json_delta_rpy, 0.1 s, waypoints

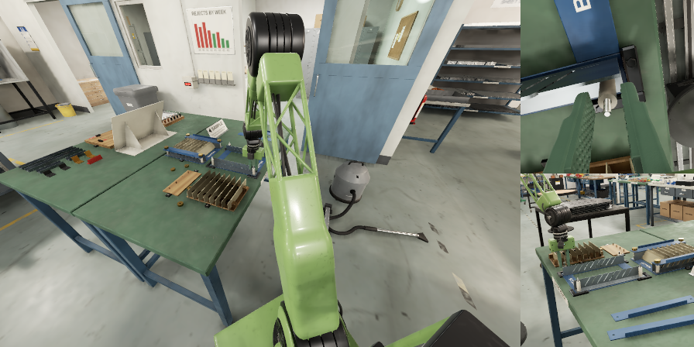R 776 -174 39, 0 0 -100, -73 -68 0, 25. Base. Camera 18 156 628, 72 -35 -60, -44 -90 0

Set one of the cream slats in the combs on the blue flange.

{"arm": {"position": {"x": 0.2, "y": 0.0, "z": 13.4}, "rotation": {"roll": 0.0, "pitch": 0.1, "yaw": 0.5}}, "base": {"forward": 0.1, "left": 0.0, "turn_left": 0.0}}
